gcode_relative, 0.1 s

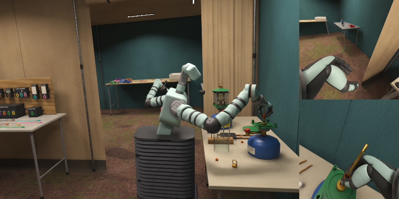R 630 -304 252, 0 38 -92, 100 -1 0, 13, tips 12 24 105, 17 49 105, 3 51 105. L -2 621 228, 65 -20 -74, -7 -98 19, 30, tips 13 -18 104, 18 -61 105, 3 -60 105. Base. Camera 217 -1738 638, -19 97 -18, 98 18 -7

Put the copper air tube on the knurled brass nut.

T1 G91 G1 X0.1 Y0.2 Z-2.8 A0.0 B0.0 C0.0 S0.4
T2 G91 G1 X0.0 Y0.0 Z0.0 A0.0 B0.0 C0.0 S30.2
